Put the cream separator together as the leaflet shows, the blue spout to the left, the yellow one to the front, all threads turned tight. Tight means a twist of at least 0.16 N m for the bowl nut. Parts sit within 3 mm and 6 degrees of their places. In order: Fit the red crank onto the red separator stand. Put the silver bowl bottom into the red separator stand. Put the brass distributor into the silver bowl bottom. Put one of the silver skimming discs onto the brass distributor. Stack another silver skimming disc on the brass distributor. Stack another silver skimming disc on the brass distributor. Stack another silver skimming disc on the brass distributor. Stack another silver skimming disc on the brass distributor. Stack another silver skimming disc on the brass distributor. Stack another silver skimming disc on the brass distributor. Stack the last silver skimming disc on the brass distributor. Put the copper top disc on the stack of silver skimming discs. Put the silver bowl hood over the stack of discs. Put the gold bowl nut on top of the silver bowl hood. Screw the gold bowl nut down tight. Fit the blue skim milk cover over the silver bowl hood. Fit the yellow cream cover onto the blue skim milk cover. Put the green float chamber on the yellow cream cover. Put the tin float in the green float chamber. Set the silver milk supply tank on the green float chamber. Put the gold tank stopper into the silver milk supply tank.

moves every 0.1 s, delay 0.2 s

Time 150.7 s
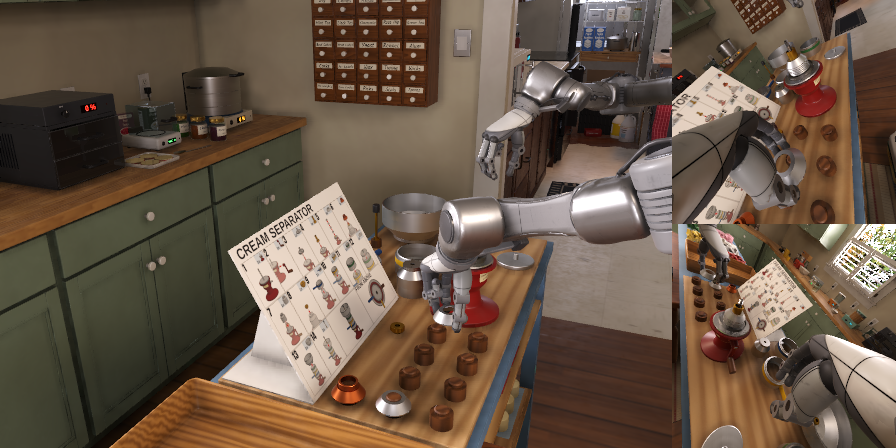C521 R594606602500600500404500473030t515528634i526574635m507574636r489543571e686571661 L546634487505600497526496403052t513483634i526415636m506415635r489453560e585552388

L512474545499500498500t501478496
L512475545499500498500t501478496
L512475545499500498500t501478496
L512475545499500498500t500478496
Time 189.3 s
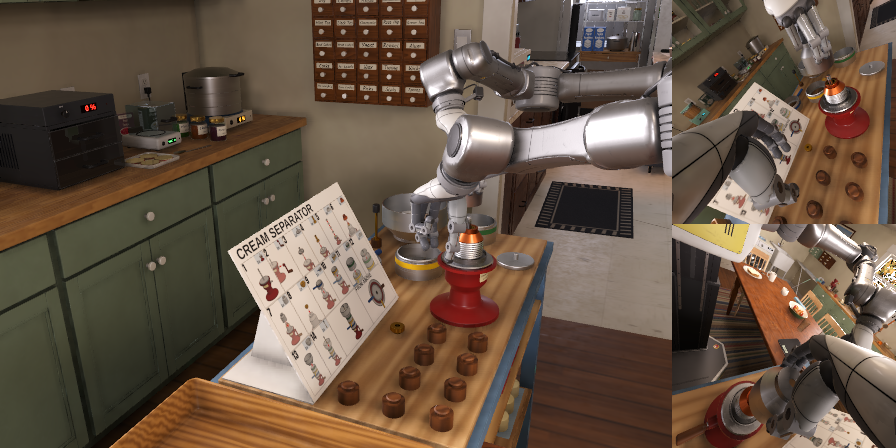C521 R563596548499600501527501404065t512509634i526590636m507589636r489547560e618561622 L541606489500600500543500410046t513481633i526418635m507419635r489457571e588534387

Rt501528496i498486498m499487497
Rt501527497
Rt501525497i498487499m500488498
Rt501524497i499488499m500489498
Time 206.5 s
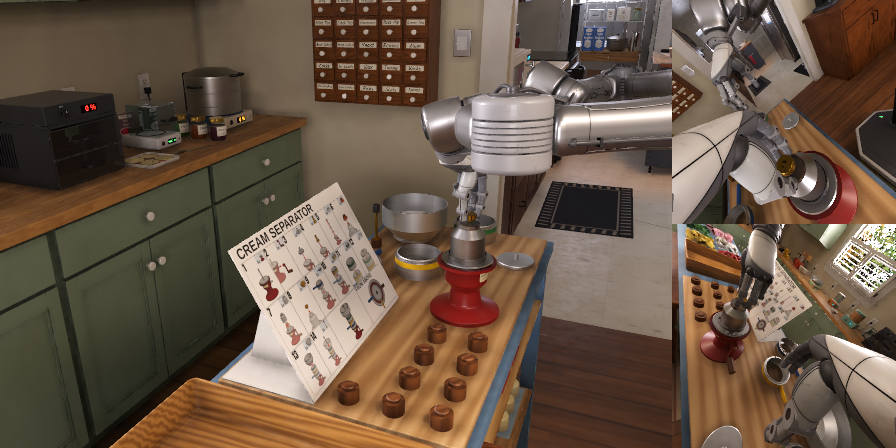C521 R594605602500600500404500474083t510501634i526600635m507601636r489543571e686565661 L564611545499600496461496408031t515473634i526426636m507425636r489457571e555546435

L502501498502447501500
L502501499502442502500
L501501500502439502500
L501500500501438502500
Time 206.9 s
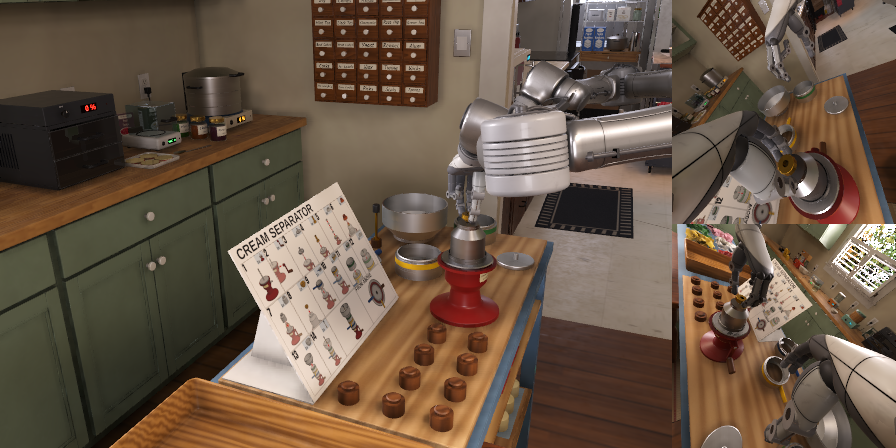C521 R594605602500600500404500474083t510501634i526600635m507601636r489543571e686565661 L565611545501600497521497402031t515473634i526425636m507425636r489457571e557554431

L501501500500438502500e495525575
L502500500500441502500e494500578
L501500499499460502500e495487559
hold
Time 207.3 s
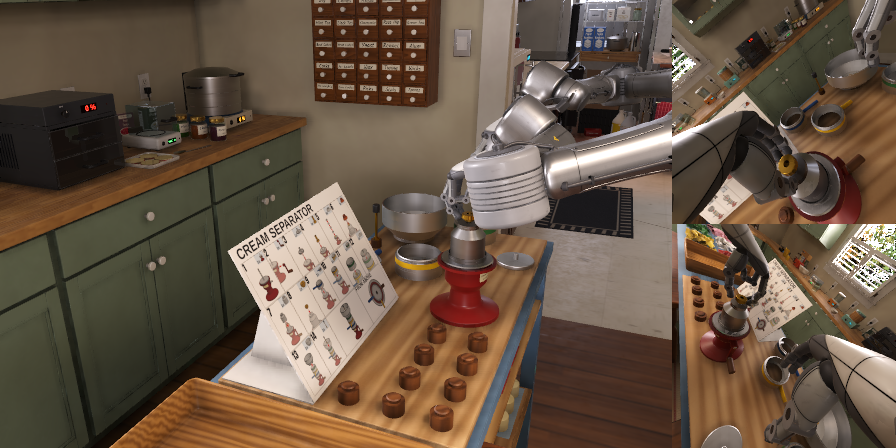C521 R594605602500600500404500474083t510501634i526600635m507601636r489543571e686565661 L565611546501600500589499454031t515473634i526426636m507426636r489457571e555568447

L500500497499497501500
hold
hold
Lt500499500i500502500m500502500
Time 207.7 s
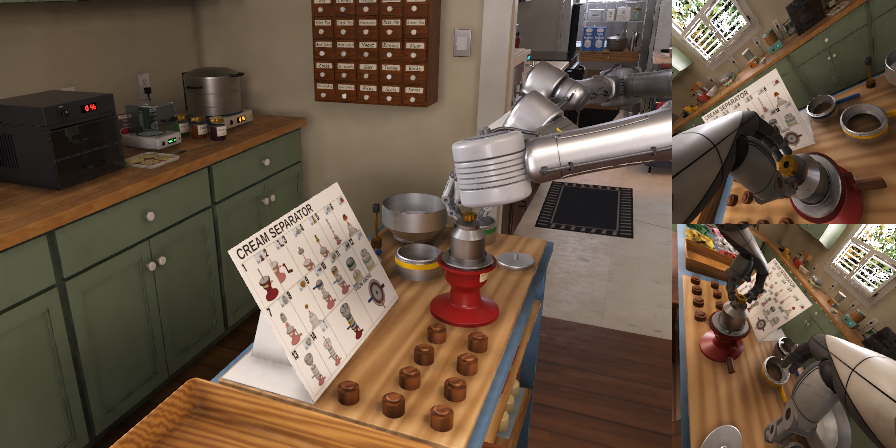C521 R594605602500600500404500474083t510501634i526600635m507601636r489543571e686565661 L565611546500600500599500488031t515473634i526426636m507426636r489457571e553565458

Lt501496500i500506500m500505500
Lm500505500
Lt501496500i500506500m500506500
Lt501497500i500501499
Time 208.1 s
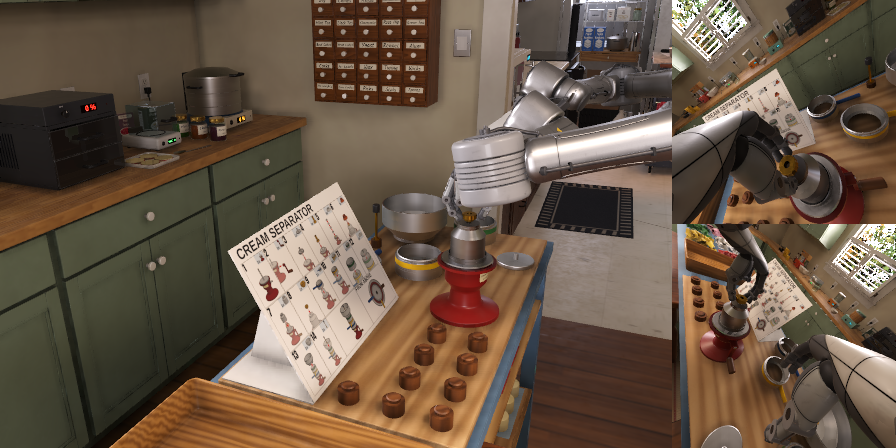C521 R594605602500600500404500474083t510501634i526600635m507601636r489543571e686565661 L565611546500600499599500488028t515472634i526428636m507427636r489457571e553565459

Lt500499500i499504499m499502499
Lt500492498i499507498m499504498r500500498
Lt501489497i498509498m499505497r500500497
Lt501487496m500506497r500500497
Lt501487496i498509497r500500497
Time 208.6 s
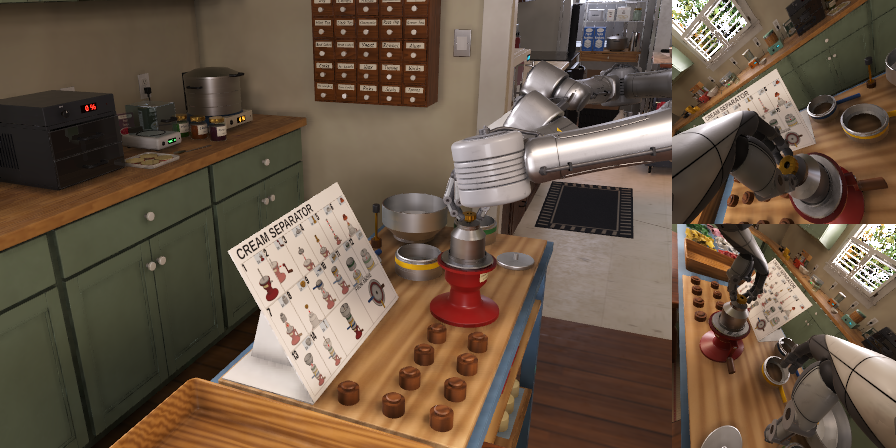C521 R594605602500600500404500474083t510501634i526600635m507601636r489543571e686565661 L565611546500600499599500488022t515469634i526430636m507431636r489457571e553565459

L501500498500502500500t500488496r500500497e499495511
L500501499500522500500t500491498i499508498m500505499r500500497e497483491
L500501499500545499500t500489497i499509498m500505498r500499497
L500501498500558499500t500487497i499509498m500506498r500499497e501478454
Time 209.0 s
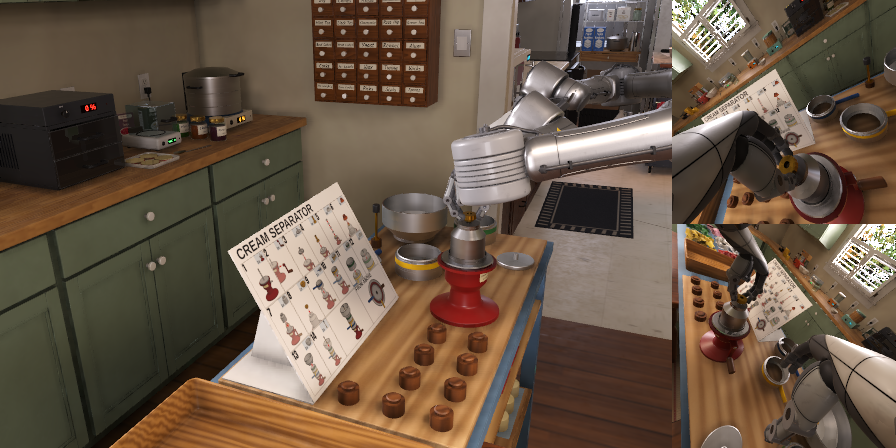C521 R594605602500600500404500474083t510501634i526600635m507601636r489543571e686565661 L565611546500600499597500477020t516468634i526431635m507432635r489457566e553562455

L501501498501562499500t500485495i498510497m500507497r500499497
L501501498501562499500t500485496r500499497
L501501498501562498500t500486496
L501501498501555498500t500486496r500499498
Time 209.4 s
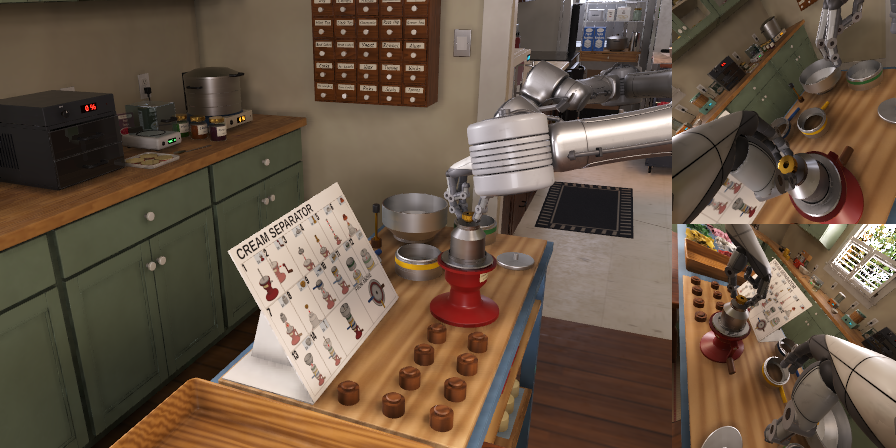C521 R594605602500600500404500474083t510501634i526600635m507601636r489543571e686565661 L565611546499600498556499417020t516467633i526430636m507432635r489455563e554554439

L501501498501546498500t500486496r500498499
L500501498501541498500t500486496i499510497
L500500498501541499500t500486496e494491529
L500500498500542499500t500485496m500506498e492520531
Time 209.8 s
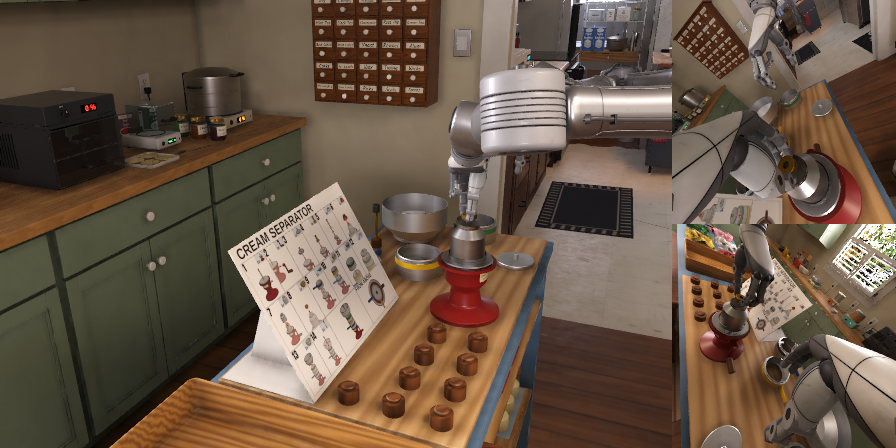C521 R594605602500600500404500474083t510501634i526600635m507601636r489543571e686565661 L564611546499600498484498401020t516468634i525431636m506432635r489454560e556540433

L501501498500544499500t500485496
L501501498500550499500t499485496
L501500498499557499500t499486496
L501501498499561500500t499486496m500507498e496511568
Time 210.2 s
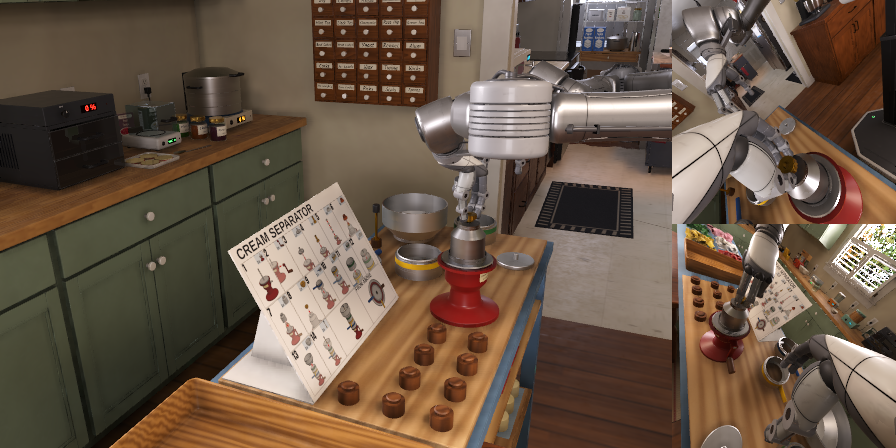C521 R594605602500600500404500474083t510501634i526600635m507601636r489543571e686565661 L564611546499600500429499429020t516467634i526431636m506432635r489453560e554543441

L501501498499558500500t499486495
L501500498499537500500t499486496
Lt499485495
L500500497499502501500t499484496m500505498
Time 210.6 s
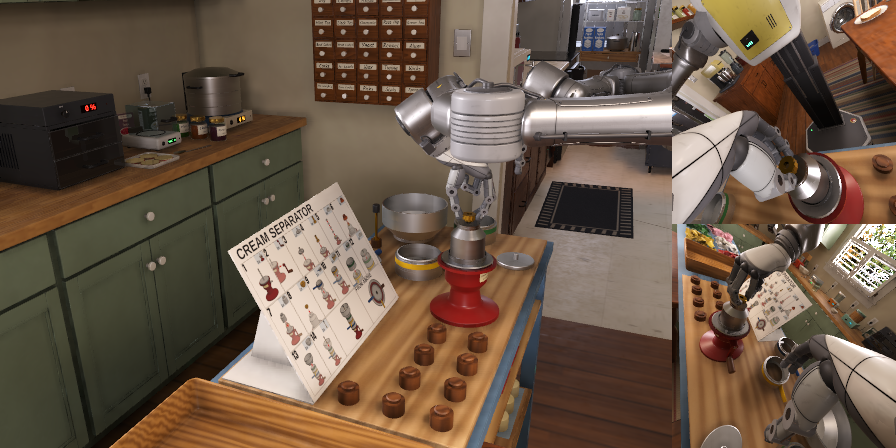C521 R594606602500600500404500474083t510501634i526600635m507601636r489543571e686565661 L564611547500600500400500503020t515468634i526431635m506433635r489453560e552549461

Lt498489497i499506498m500503499
L501500498500500500500t499488496i499507498
Lt499487496
Lt499487496
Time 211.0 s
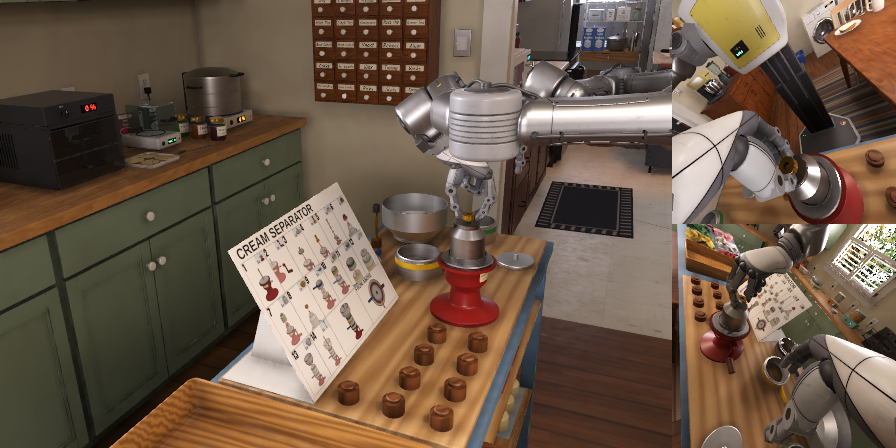C521 R594605602500600500404500474083t510501634i526600635m507601636r489543571e686565661 L565611547500600500400500508020t515469634i526432635m506432635r489453560e552549465

Lt499487496
L501500498500500500500t498487496
Lt498487496
Lt498487496
Lt498487496
Lt498488497
Lt499494498i499503499m500502499
Lt500500501i500499500m500499500
Lt500501500
Li500499500m500499500
Lt500500499i500499500m500499500
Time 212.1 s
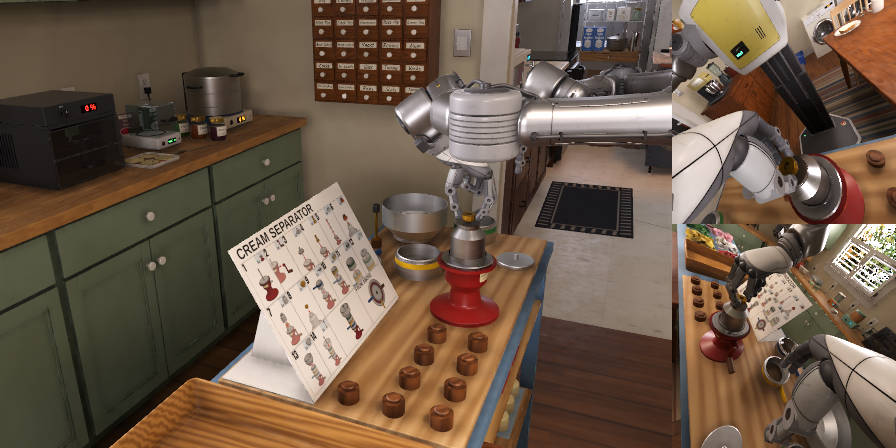C521 R594605602500600500404500474083t510501634i526600635m507601636r489543571e686565661 L565611547501600500400501509023t515471634i526431635m506432635r489453560e552549465

Lt500501500i500498500m500498500
Lt500502500i500497500m500497500
hold
Li500497500m500497500r500501503
Lm500497500r500503507
Lr500503507
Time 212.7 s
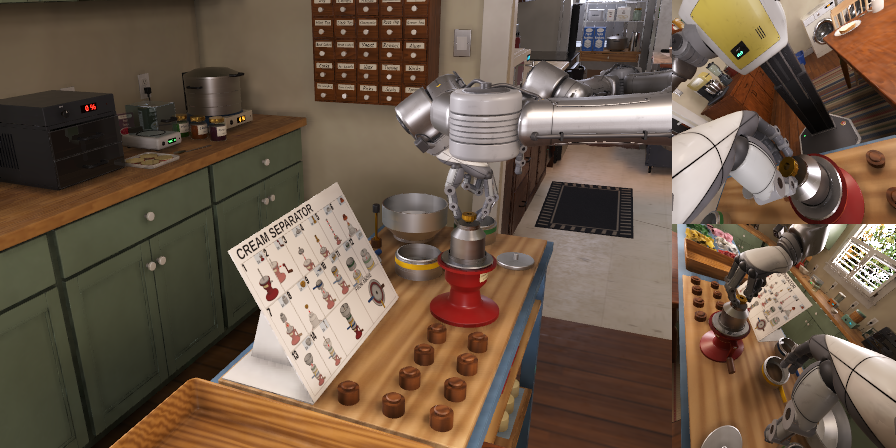C521 R594605602500600500404500474083t510501634i526600635m507601636r489543571e686565661 L565611547501600500400501509028t515473634i526428635m506429635r489453560e552549465

Lr500502507
L500501497500484501500i499500500
L499501496499460502500r500500503
L499501495500444501500e500490459
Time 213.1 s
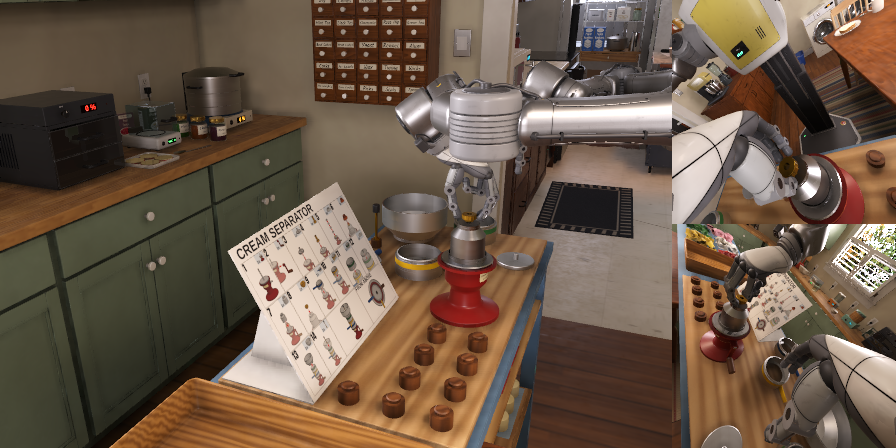C521 R594605602500600500404500474083t510501634i526600635m507601636r489543571e686565661 L565611547501600500400501509031t515473634i526426635m506426635r489456568e552549465

L500500495501439501500
L500500496502443501500
L501500498502449500500e505477474
L501500499502454500500
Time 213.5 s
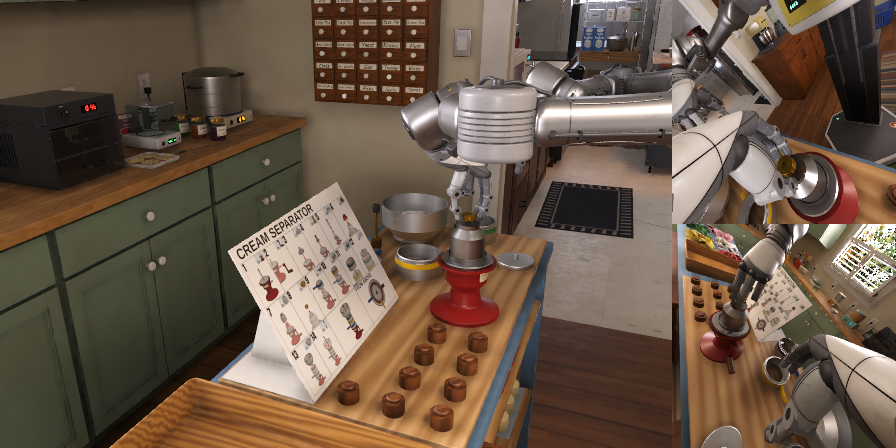C521 R594605602500600500404500474083t510501634i526600635m507601636r489543571e686565661 L564611546499600497418497443031t515473634i525426635m506426635r489456571e553545447

L501500499502457500500e504483489
L502500498502459501500
L503500498502459501500
L502500498502453501500
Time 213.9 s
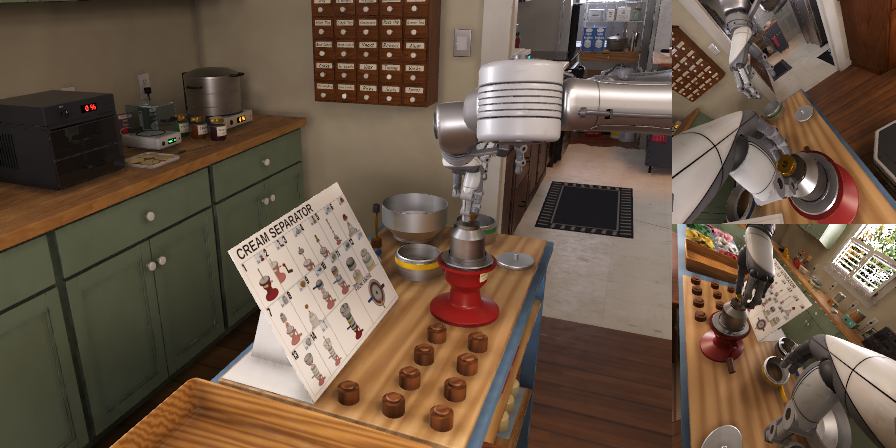C521 R594605602500600500404500474083t510501634i526600635m507601636r489543571e686565661 L564611546500600497473497404031t515473634i525426635m506425635r489456571e556537436

L501501499502446501500
L501501500502441502500
L501501500502439502500i500501500
L501500500501438502500e492523570
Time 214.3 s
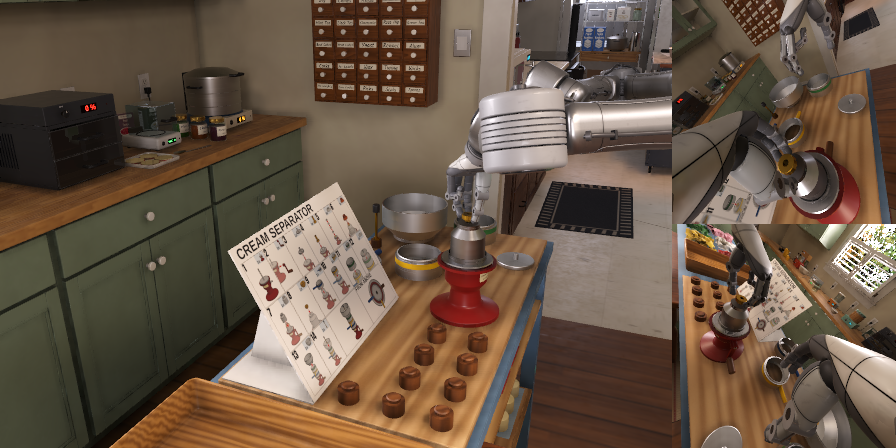C521 R594605602500600500404500474083t510501634i526600635m507601636r489543571e686565662 L565611545501600498539498408032t515473634i525425635m506425635r489456571e556548433

L501500500500439502500e495512579
L501500500499456502500e498503565
L501500499499480502500
hold
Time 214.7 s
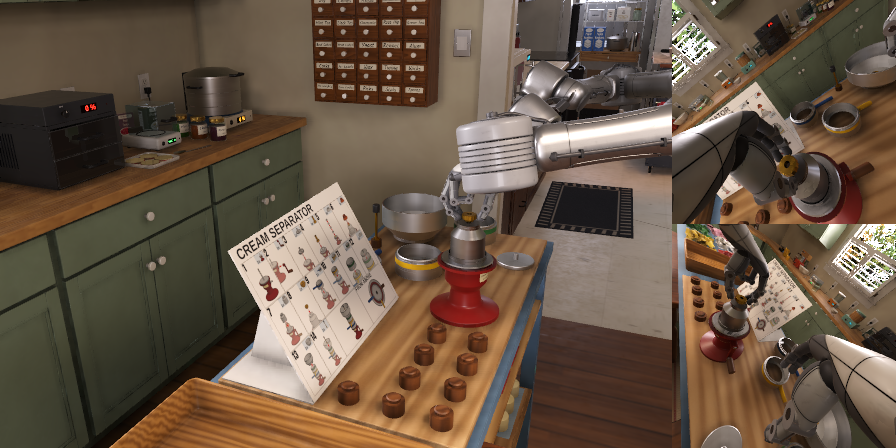C521 R594605602500600500404500474083t510501634i526600635m507601636r489543571e686565661 L565611546501600500596499471031t515473634i525426635m506426635r489456571e553558453

hold
Lt500501500i500501500
Lt500497501i500504500m500504500
Li500505500m500505500
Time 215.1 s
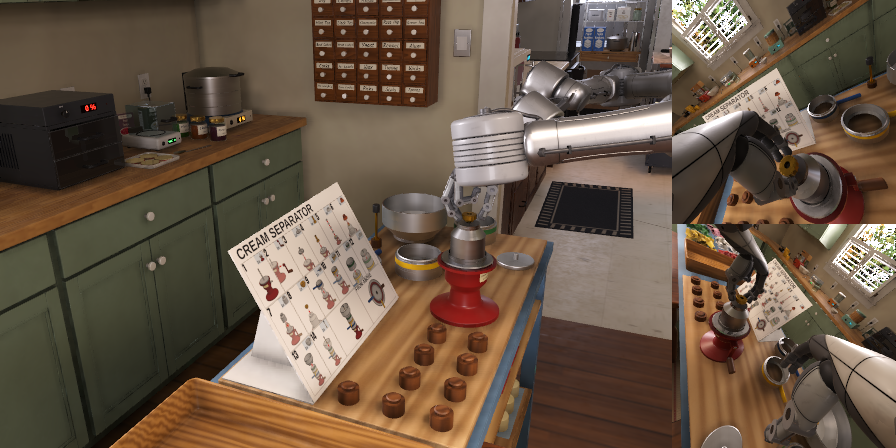C521 R594605602500600500404500474083t510501634i526600635m507601636r489543571e685565661 L565611546500600500599500489031t515473634i525426635m506426635r489456571e552558459

Lt501496500i500505500
Lt501494500i500501500m500505500
Lt500497499i500502499m500501499
Lt501493498i499505499m500502499r500500499
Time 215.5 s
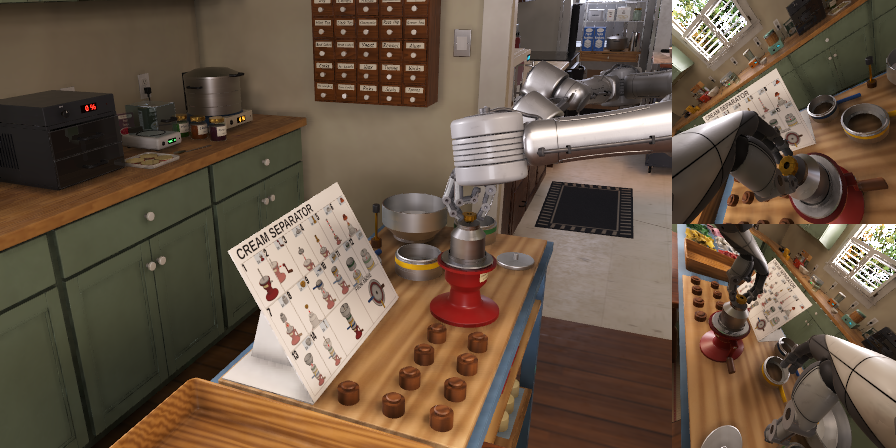C521 R594605602500600500404500474083t510501634i526600635m507601636r489543571e686565661 L565611546499600499599500488025t515471635i526430636m506430635r489456571e552558459

Lt501489497i499508498m500504498r500500497
Lt501489497
Lt501488497m500505498r500500497
L501500498500501500500t501488497i499508498r500500497
L501501498500518500500t501488497m500504499r500500497
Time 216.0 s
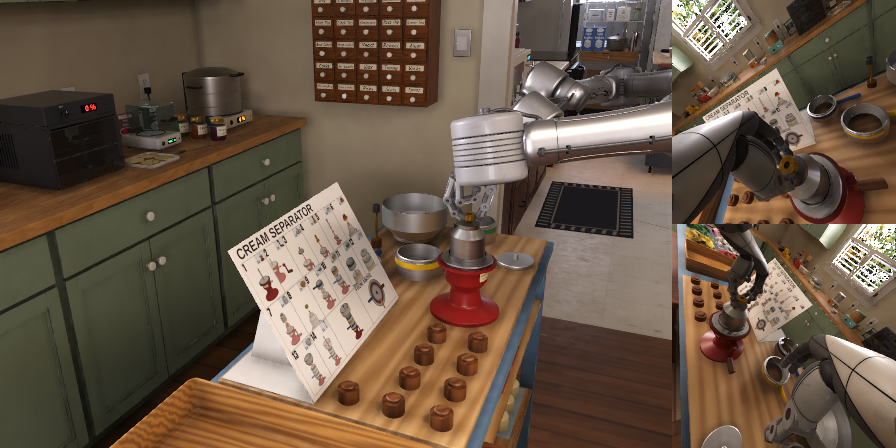C521 R594605602500600500404500474083t510501634i526600635m507601636r489543571e686565661 L565611546499600499599501488021t515468634i526430636m506432635r489456568e552558459

L500501498500541499500t500489497r500500497e500488471
L500501497500557499500t501488497r500499497
L501501497501562499500t501486496i498509497m500506498r500499497e505481454
L501501497501562499500t501484496i498510497r500499497
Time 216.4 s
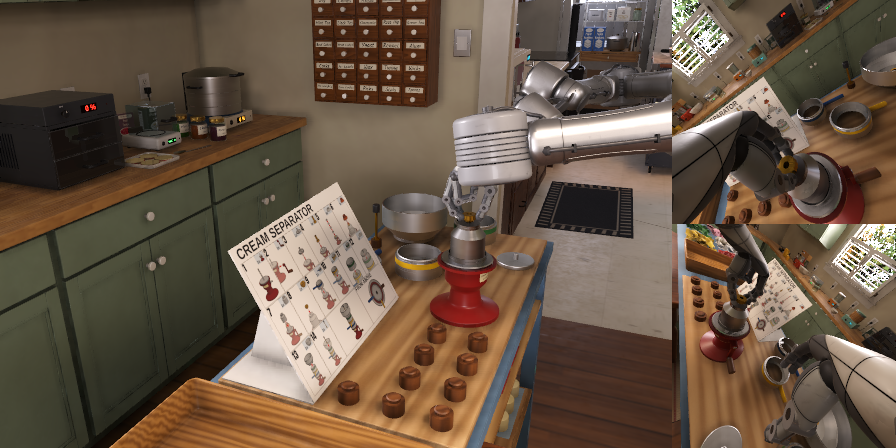C521 R594605602500600500404500474083t510501634i526600635m507601636r489543571e686565661 L565611546500600498588499453020t516468634i526431636m506432635r489456565e553553445

L501501497501560498500t501485495m500507497r500499498
L501501497501554498500t501486496i498512497r500499498
L501501498501545498500t500486496m500508497r500499499e499455515
L501501497501539498500t500486496r500499499
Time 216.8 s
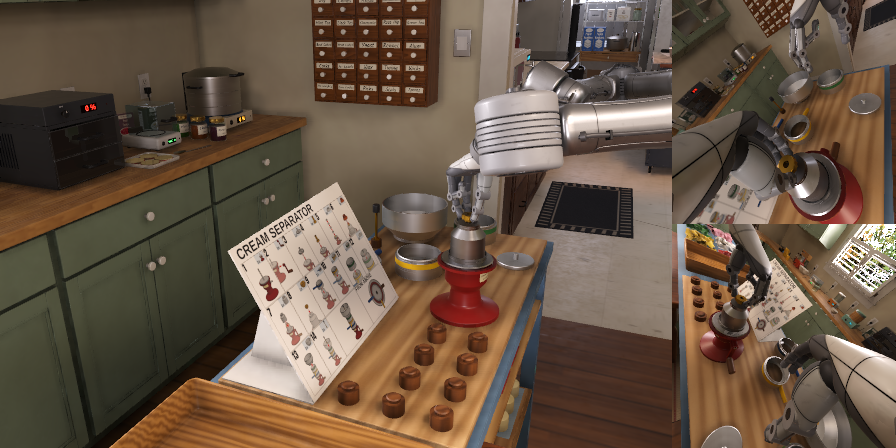C521 R594605602500600500404500474083t510501634i526600635m507601636r489543571e686565661 L565611546499600498530498405020t516467634i526430636m506431635r489455561e556545433

L500501497500537499500t500486496e497475530
L500501498500538499500t500485496e493513525
L501501497499540499500t500485496e490540526
L501501497499544499500t500485496
